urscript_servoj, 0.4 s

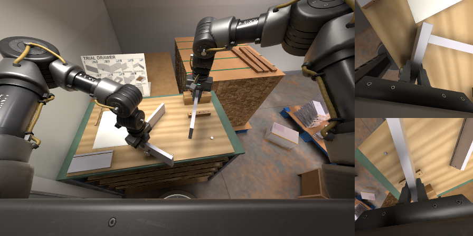R joints 114 7 -119 85 -66 25 -1, 572 -96 1101, 1 0 -100, 20 98 0, 15. L joints 99 21 -116 130 -68 -8 76, 385 165 976, 1 1 -100, 87 -49 0, 16. Torso joints 827. Base. Head 0 52. Camera 126 0 1516, 61 0 -79, 0 -100 0
servoj([1.9854, 0.1249, -2.0762, 1.4848, -1.1544, 0.4354, -0.0151]) # right
rq_move(221) # right
servoj([1.7283, 0.3669, -2.0244, 2.2679, -1.1843, -0.1394, 1.3312]) # left
rq_move(219) # left
set_torso([0.827])
set_base([0.000, 0.000, 0.0000])
set_head([0.0005, 0.9085])

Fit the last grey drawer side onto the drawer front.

servoj([1.9863, 0.1259, -2.0756, 1.4846, -1.1558, 0.4405, -0.0165]) # right
rq_move(255) # right
servoj([1.7131, 0.3421, -2.0306, 2.4425, -1.1999, -0.2192, 1.7981]) # left
rq_move(255) # left
set_base([0.000, 0.000, 0.0002])
